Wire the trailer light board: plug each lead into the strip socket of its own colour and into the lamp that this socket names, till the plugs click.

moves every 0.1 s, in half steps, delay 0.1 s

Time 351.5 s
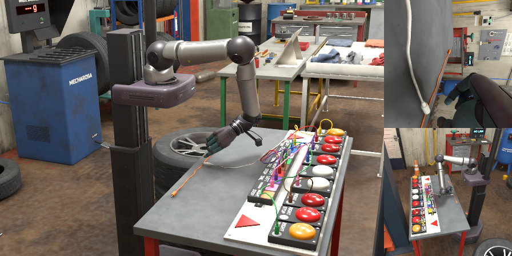C519 R511679687425564516468486406013t515527625i515566626m506543575r491540566l478539559e540573664

hold
hold
R498514501
R499528503
R499542503500498500500
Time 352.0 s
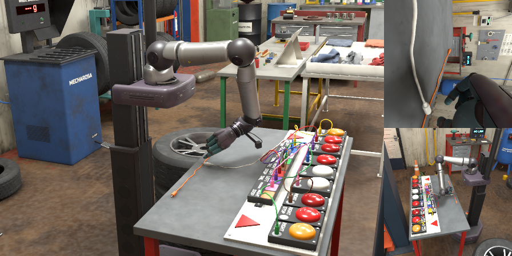C519 R511681687424563516468486406013t515527625i515566626m506543575r491540566l478539559e541575664

R500542500
R499536498
R499526498
hold
Rt501500500
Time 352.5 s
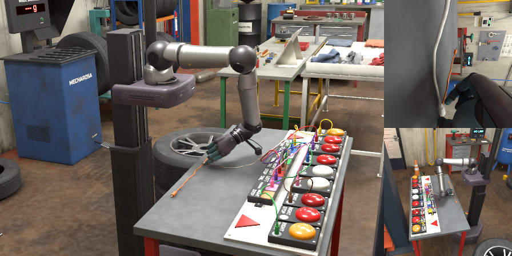C519 R511688687424563515469485406012t513528625i515566626m506543575r491540566l478539559e542581666

hold
hold
R496508500t503505500i501494500
R496514500
R496514500t503505500i500494500
Rt505505501i500494500
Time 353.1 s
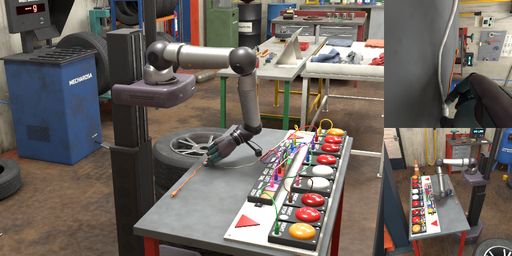C519 R512689687424563515469486406006t509531624i515562626m506543575r491540566l478539559e542581666

Ri501493500
R496508500501500497500t506506500i501492499
Rt506508500i502490499
Rt506508499
R496500500t506511497i502486495m500500499l500500499
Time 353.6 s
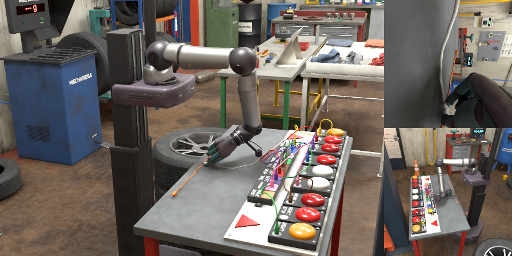C519 R512689687424563515469485406001t510536625i515559627m506543575r491540566l478539559e542582666

R496490500t507519492i504476490m500500497r500500497l501500497
R496476500t507526488i506469485
R498464501t506526489m500500497r500500497
R498462501m500500497r500500497l500500498
R498464501t510518494i502479492m500500497l500500498e493472490
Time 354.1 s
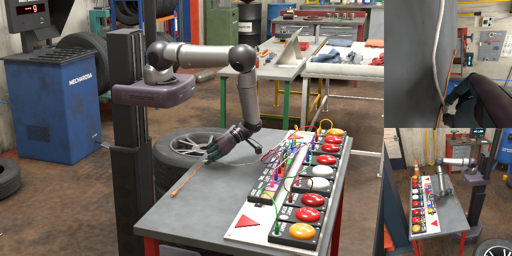C519 R512684687424564515469486406000t507537623i517556626m506543570r491540562l479539556e542577665

R497474499t510512497i501487495m500500497r499500497l501501498e493484490
R497486499t511513497m500500497r499500497l501501498
Rt509514496m500500497l500501498
Rt505516495m500500497r500501497l500500498
hold
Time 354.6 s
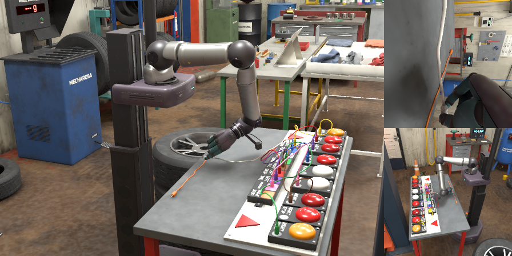C519 R511681687424564515469486406001t513534625i516556626m506544566r490540558l479540553e541575664

Rm500501497l500501498
hold
R502492499498498496500t503516495r500502499
R509480495496494488500
R521464489495488478500
R533452481493484468500
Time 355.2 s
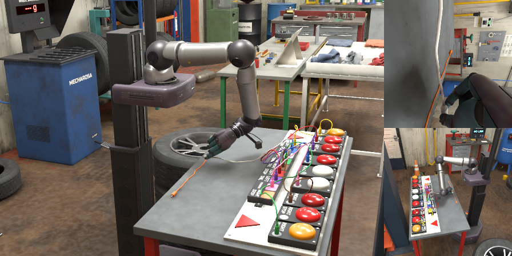C519 R513680687426566513470486406001t512535625i516557626m506545563r490542556l478541551e540571664

R545446475492480462500
R555442467492478457500
R568440461493478456500
R577436456494476454500t502516495
R585436450496476453500
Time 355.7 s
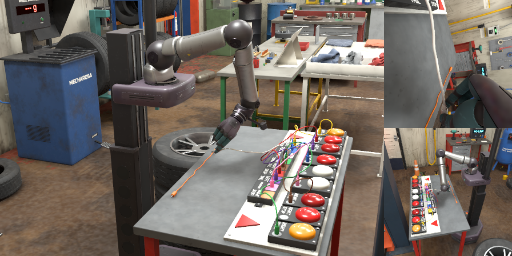C519 R524670681446584501480488403001t512535625i516557626m506545563r490543556l478541551e535552666

R590436447496476453500
R597436444497478454500
R600438440499478453500
R601440437500476453500e435432488
R601442437500476453500t504517495i503485495e435442486
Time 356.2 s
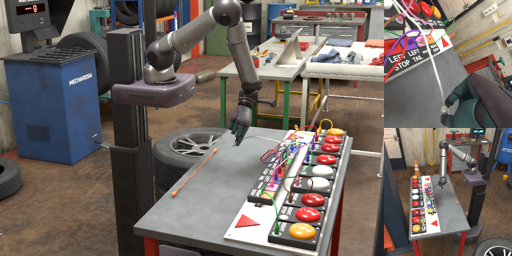C519 R544658669476597493492491401001t510535625i516556626m506545563r490543556l478541551e524534665

R601446437503476453500t504519494i503482494
R601450437503476453500t505521492i504480492
R596458437505476453500t506523491i504477490
R590468438506476454500t507524490i500476488
R584482441508478453500t510522491i496477488
